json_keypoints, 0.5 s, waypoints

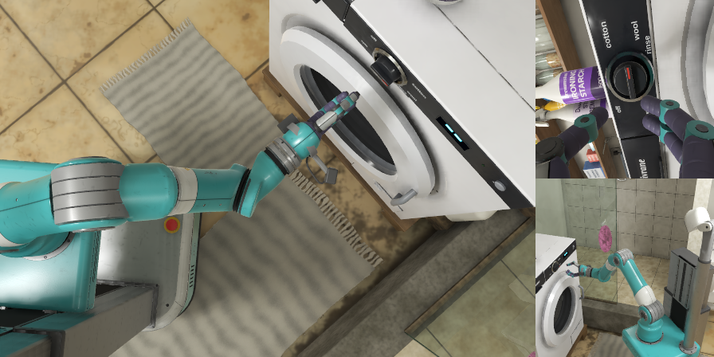R 295 -554 935, 70 -71 0, 11 10 -99, 28, tips 0 -21 122, 10 20 123, -10 22 123. Camera 71 -439 1779, 10 1 -99, 7 -100 0
{"arm": {"points": [210.4, -468.6, 934.1, 292.3, -556.3, 958.3, 297.4, -551.5, 910.7], "thumb": [0.0, -21.4, 122.2], "index": [9.7, 20.2, 123.1], "middle": [-9.7, 21.9, 123.4]}}

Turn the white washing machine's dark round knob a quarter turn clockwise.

{"arm": {"points": [204.0, -463.4, 935.9, 284.7, -552.2, 973.9, 292.6, -544.7, 898.8], "thumb": [0.0, -35.4, 122.3], "index": [9.7, 34.5, 123.5], "middle": [-9.7, 34.9, 123.3]}}
